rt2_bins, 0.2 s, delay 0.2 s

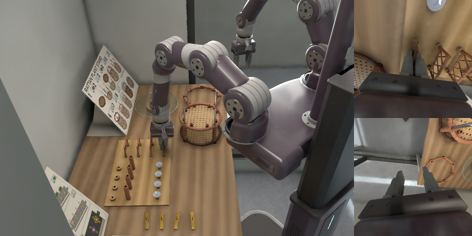R 453 -224 249, 0 0 -100, 39 92 0, 46. L 451 237 35, 0 1 -100, 62 78 0, 9. Base. Camera -406 760 1010, 63 -45 -63, -61 -79 -5

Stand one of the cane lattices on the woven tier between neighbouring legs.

0 128 128 128 128 128 128 130 128 128 156 128 128 128 255 128 128 128
